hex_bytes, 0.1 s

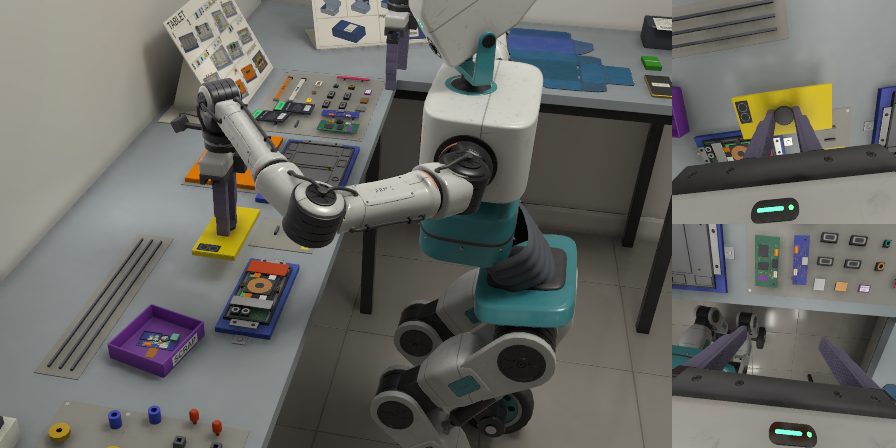R 162 762 1887, 0 100 0, 26 0 96, 128. L -194 833 1302, -1 100 0, 20 0 98, 32. Base. Camera 1726, 1 54 84, 100 -2 0

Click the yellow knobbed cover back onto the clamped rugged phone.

8008008008008008000007427177FE800800800D3E800800800
